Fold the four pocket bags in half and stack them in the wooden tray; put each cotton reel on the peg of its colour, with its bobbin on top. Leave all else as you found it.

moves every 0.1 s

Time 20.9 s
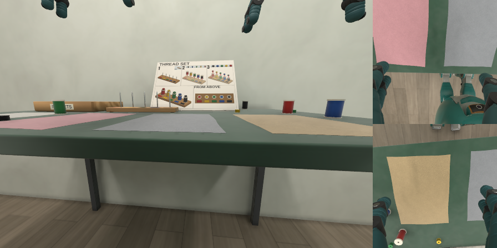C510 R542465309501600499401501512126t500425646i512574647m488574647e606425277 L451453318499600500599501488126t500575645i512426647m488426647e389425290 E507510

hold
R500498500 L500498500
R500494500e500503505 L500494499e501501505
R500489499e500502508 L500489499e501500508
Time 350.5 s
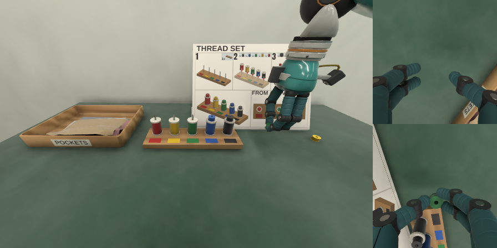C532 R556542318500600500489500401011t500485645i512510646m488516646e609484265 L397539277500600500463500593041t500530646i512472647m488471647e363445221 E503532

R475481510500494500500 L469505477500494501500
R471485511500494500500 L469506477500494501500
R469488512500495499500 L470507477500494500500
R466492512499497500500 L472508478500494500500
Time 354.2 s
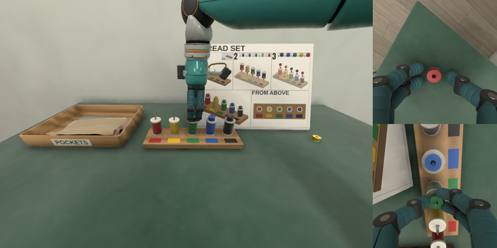C532 R507544331500600498498498400011t500485645i512510646m488516646e563485283 L367561251500600500447500585032t500525645i512476646m488476646e362444205 E503532

Rt500506498i500498499m500493497
hold
L500501500t500495500i500505500m500505500
hold
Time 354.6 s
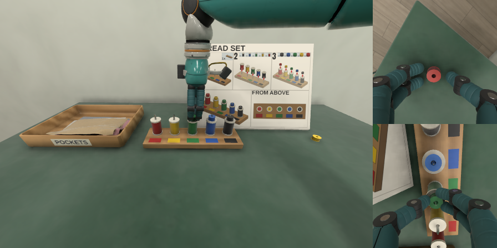C532 R507544331500600498498498400010t500485645i512509646m488515646e563485283 L367561251500600500447500585030t500524645i512477646m488476646e362444205 E503532

hold
Lt500495500i500505500m500505500
Li500505500m500505500
Lt500496500m500505500
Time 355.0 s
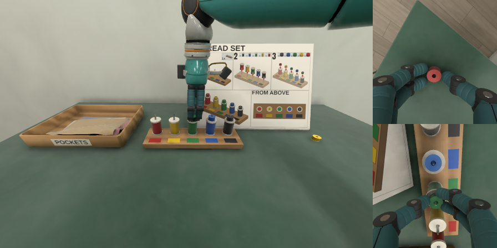C532 R507544331500600498498498400010t500485645i512509646m488515646e563485283 L367561251500600500447500585018t500518645i512482646m488482647e362444205 E503532

Lt500496500i500505500m500505500
Lt500495500i500505500m500505500
Lt500501500i500500501m500505500
Lt500499500i500501500m500501500
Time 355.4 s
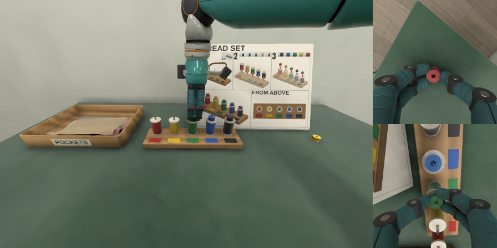C532 R507544331500600498498498400010t500485645i512509646m488515646e563485283 L367561251499600500447500585013t500516646i512485647m488486647e362444205 E503532

Lt500495498i500503499m500502499
Lt500491497i500506498m500504498
Lt500490496i500507497m500506497
hold
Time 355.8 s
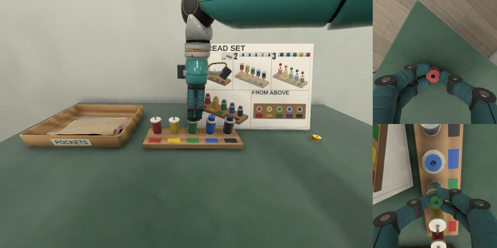C532 R507544331500600498498498400010t500485645i512509646m488515646e563485283 L367561251499600500447500585011t500514645i512485647m488487647e362444205 E503532

Li500508498m500507498
Li500507498
hold
hold
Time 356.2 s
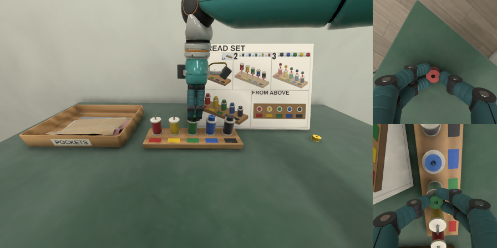C532 R507544331500600498498498400010t500485645i512509646m488515646e563485283 L367561251499600500447500585011t500514645i512486647m488487647e362444205 E503532

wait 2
Rt500503499i500499500m500497499
Rt500499500i500499500m500499500
Rt500498500i500502500m500501500
Rt500497500i500503500m500503500
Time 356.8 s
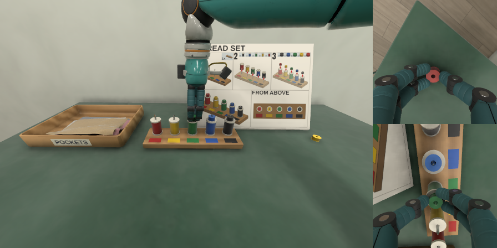C532 R507544331500600498498498400013t500483646i512510646m488517646e563485283 L367561251500600500447500585011t500514645i512486647m488487647e362444205 E503532

Rt500497500i500505500m500504500
Rt500493500i500512500m500508500
Rt500493500i500512500
Rm500504500
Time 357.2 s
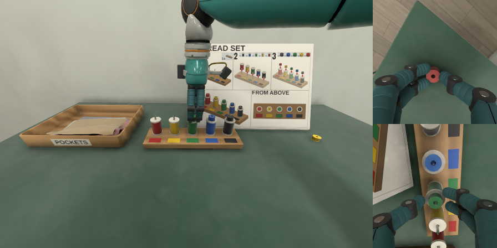C532 R507544331500600498498498400029t500476646i512521646m488524646e563485283 L367561251500600500447500585011t500514645i512486647m488487647e362444205 E503532

hold
hold
hold
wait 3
R500499500 L500499500
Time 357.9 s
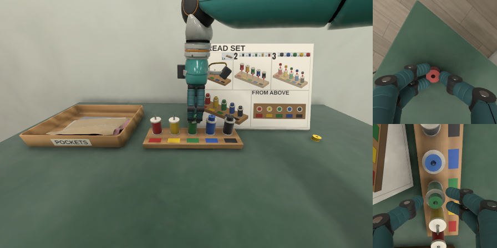C532 R507544331500600498498498400032t500475646i512524646m488524646e563485283 L367561251499600500447500585011t500514645i512486647m488487647e362444205 E503532

R500495500 L500497500
R500490500t500499500i500502501m500501501 L500494500
R500486500 L500491500
R500488500i500502500m500501500 L500492500
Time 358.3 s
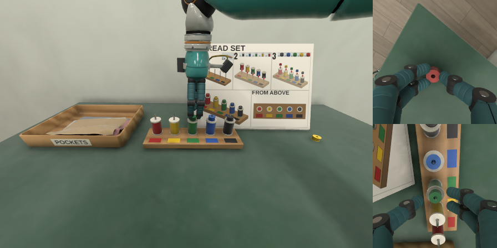C532 R507539331500600498498498400034t500474646i512525647m488525647e564483283 L367558251499600500447500585011t500514645i512486647m488487647e363443203 E503532

R500494500 L500496500
hold
R500500500
hold
L500499500
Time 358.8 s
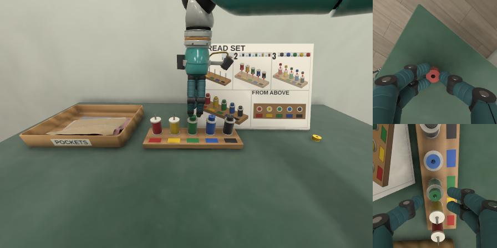C532 R507538331500600498498498400034t500474646i512526647m488525646e564482283 L367557251500600500447500585011t500514645i512486647m488487647e363443202 E503532

R501499500 L501497501
R504496499 L503493503
R509493498 L505487505500501500500
R514491497t500499500m500501500 L510481508500502500500
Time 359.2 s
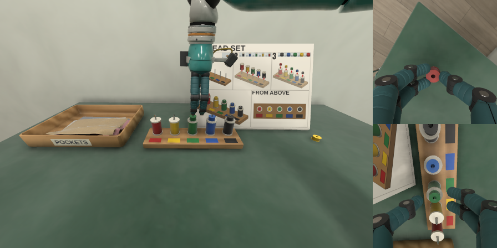C532 R510536330500600499498499400034t500474646i512526647m488525646e566482283 L369553252499600500448500585011t500514645i512486647m488487647e363442201 E503532

R518490496 L516478511500503500500
R522492496500502500500i500501500 L523480516500504500500
R526495497500504500500e524496495 L531484521500505499500
R529498498500506500500 L537487525500506499500
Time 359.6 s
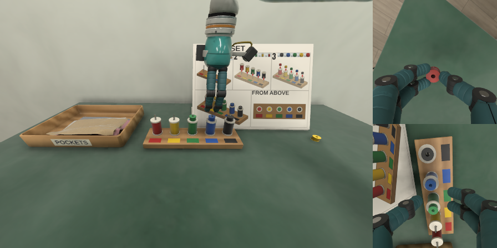C532 R520533329500600499494499400036t500473646i512526647m488526646e575481282 L380545260500600500454500589011t500514645i512486647m488487647e363442202 E503532

R531499498500506500500 L541489527500506500500
R532502497499506500500t500499500m500501500 L543491528499506500500
R532500498500506500500 L543490529500507500500
R532500498500506500500i500501500 L543490528500507499500
